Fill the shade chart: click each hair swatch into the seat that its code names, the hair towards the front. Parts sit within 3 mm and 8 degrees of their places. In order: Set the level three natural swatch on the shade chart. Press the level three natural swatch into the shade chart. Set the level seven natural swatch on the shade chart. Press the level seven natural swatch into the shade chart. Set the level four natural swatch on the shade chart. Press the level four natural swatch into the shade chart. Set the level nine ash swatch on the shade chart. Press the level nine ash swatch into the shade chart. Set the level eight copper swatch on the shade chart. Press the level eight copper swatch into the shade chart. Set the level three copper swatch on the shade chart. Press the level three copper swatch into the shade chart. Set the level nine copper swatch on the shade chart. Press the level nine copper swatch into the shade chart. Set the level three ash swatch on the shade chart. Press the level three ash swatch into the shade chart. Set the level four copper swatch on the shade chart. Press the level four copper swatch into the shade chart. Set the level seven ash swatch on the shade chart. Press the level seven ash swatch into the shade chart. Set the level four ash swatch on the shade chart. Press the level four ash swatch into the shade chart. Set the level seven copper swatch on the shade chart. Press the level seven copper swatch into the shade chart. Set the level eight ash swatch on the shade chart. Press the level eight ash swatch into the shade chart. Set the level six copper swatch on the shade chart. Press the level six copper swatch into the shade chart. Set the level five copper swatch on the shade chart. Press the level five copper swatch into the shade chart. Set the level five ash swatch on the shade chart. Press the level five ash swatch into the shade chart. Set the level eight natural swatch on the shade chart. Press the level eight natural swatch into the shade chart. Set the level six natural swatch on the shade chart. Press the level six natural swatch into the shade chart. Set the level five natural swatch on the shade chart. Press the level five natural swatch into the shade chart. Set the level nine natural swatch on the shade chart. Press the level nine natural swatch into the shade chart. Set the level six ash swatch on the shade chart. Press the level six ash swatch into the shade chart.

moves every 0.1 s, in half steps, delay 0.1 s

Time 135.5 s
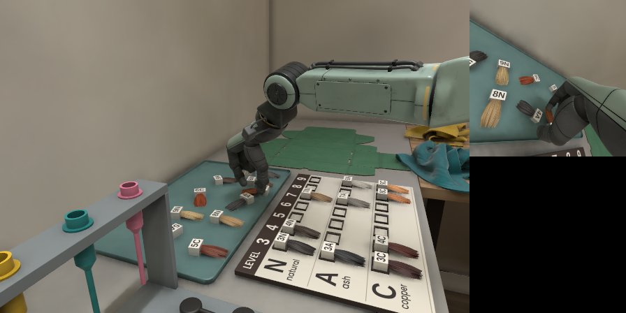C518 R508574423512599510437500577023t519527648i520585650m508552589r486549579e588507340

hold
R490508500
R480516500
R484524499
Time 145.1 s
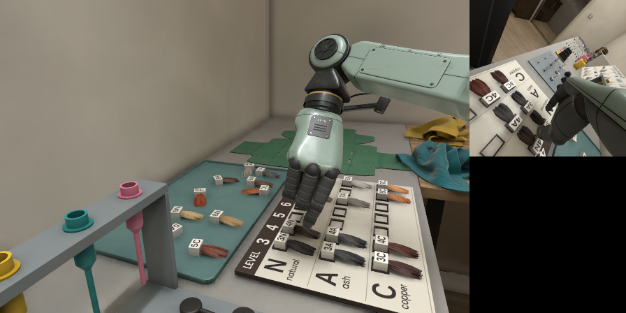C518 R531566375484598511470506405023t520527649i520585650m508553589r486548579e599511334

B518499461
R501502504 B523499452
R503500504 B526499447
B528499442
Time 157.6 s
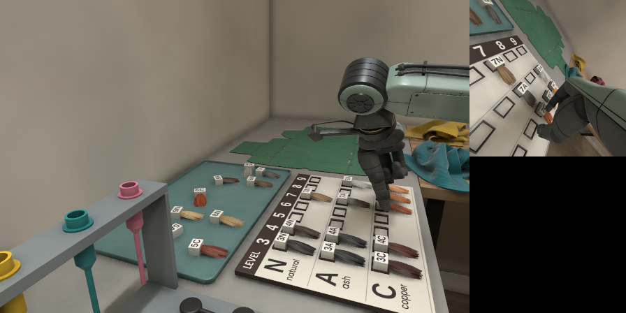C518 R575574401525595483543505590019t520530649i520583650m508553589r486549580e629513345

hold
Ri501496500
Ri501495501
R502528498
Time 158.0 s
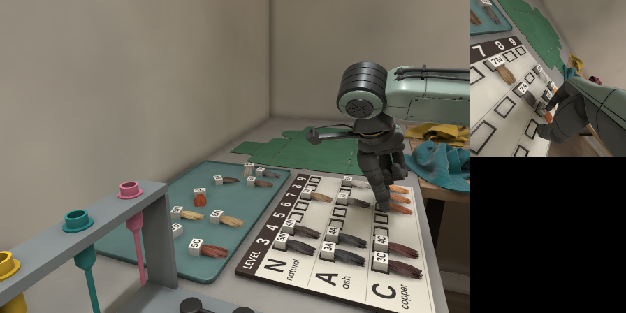C518 R575575400526595485543502590020t520530649i520585649m508553589r486549580e628513346

R502504502i501494501
R498486511487492505500t500497500i501498500
R488476519493482504500
R475474528498474502500i499504500
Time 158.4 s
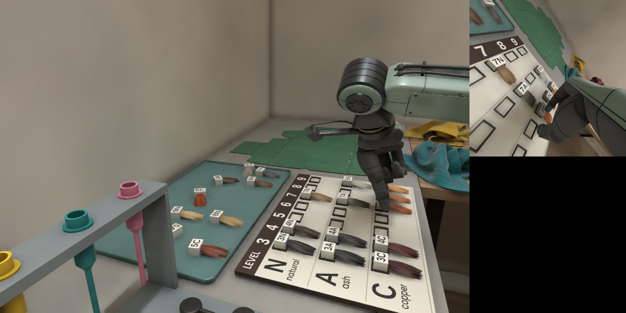C518 R574574401526595482541507591018t520529649i521581650m508553589r486549580e629513345

R465484538500468502500
R457492548500466500500i499503500
R454498553500466500500
R454500553502464502500
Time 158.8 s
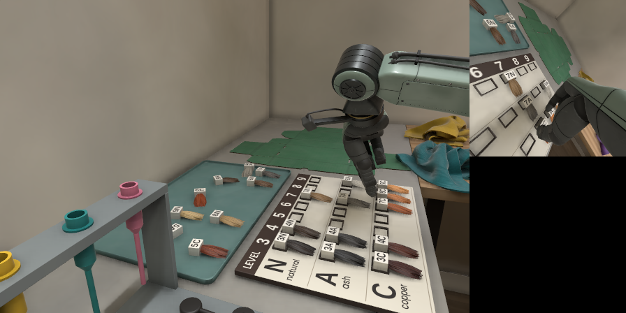C518 R567570409529595487519508598023t519527649i520584650m508553589r486549580e625513347

R455500550502464502500
R457498550502466502500
R455498550505466503500
R453502551505464503500
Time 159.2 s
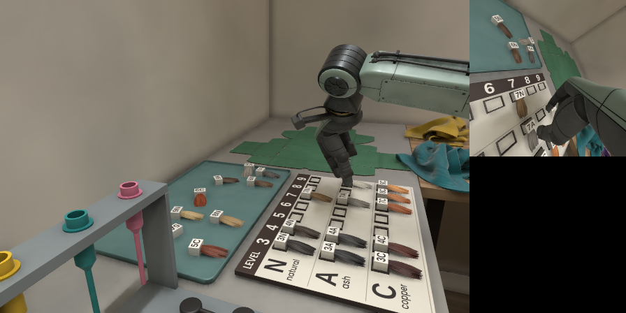C518 R558569421531595495492507599023t520527649i520585650m508553589r486549580e620514349

R455502550502464502500
R457500550502466502500
R455500550503466504500
R455502550503464504500
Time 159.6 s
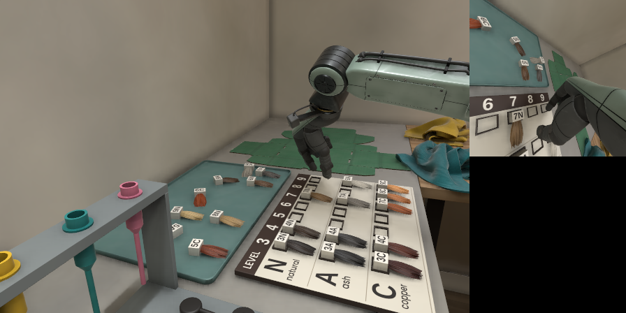C518 R548569433531595505466506594023t520527649i520585650m508553589r486549580e614513353

R457502550502464502500
R455502548502464502500
R455502550503466504500
R457502550501466504500
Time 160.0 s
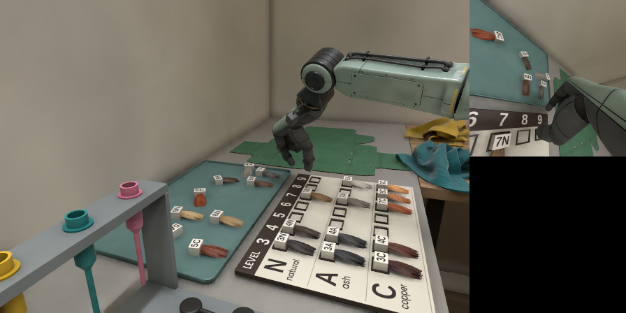C518 R538570445527595514442504581023t520527649i520585650m508553589r486549580e609513359

R457502550501464504500
R457502550501464504500
R457504550501466504500
R457504550501466504500
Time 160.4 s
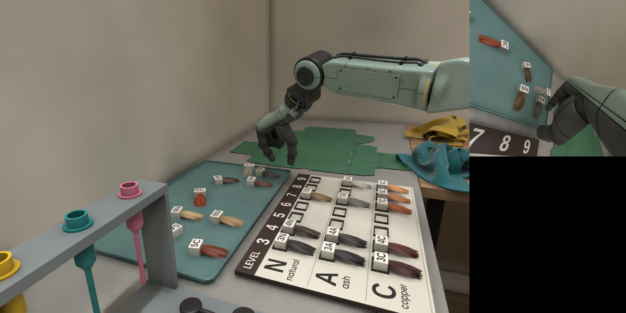C518 R528570456521595521423503563023t520527649i520585650m508553589r486549580e602511367

R455504550501464504500
R458506552500464502500
R458510552500464502500
R462514545501468504500
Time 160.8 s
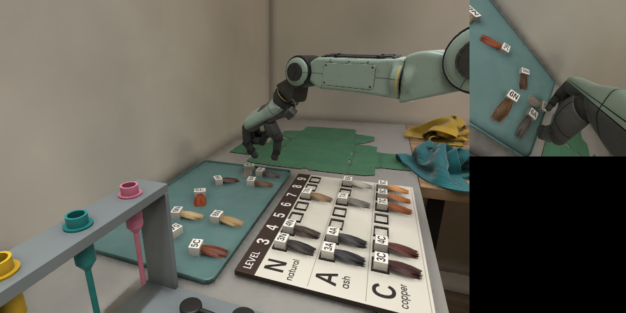C518 R518571468514596526409502541023t520527649i520585650m508553589r486549580e595506379

R470520533501474504500
R482520520500482502500
R493510508
hold
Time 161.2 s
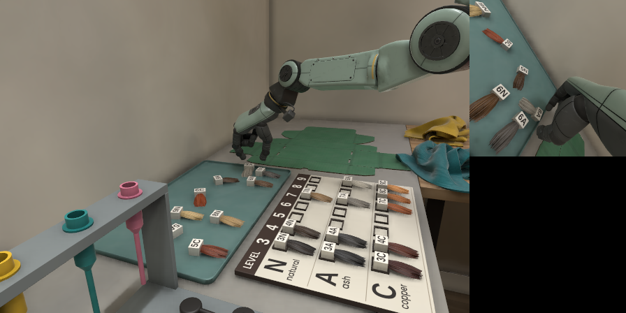C518 R512575476507595529402500522023t520527649i520585650m508553589r486549580e589500391

hold
R500500498
hold
hold
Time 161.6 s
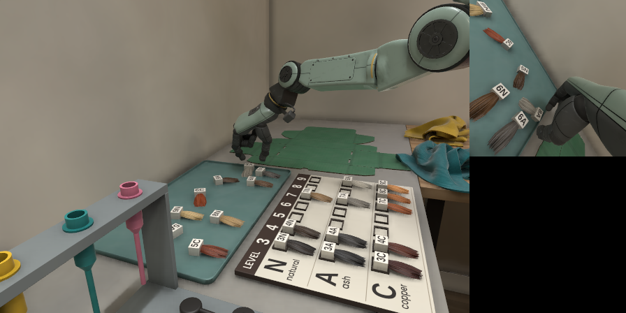C518 R511575476506595529402500521023t520527649i520585650m508553589r486549580e589500391

hold
R500500498
hold
hold
hold
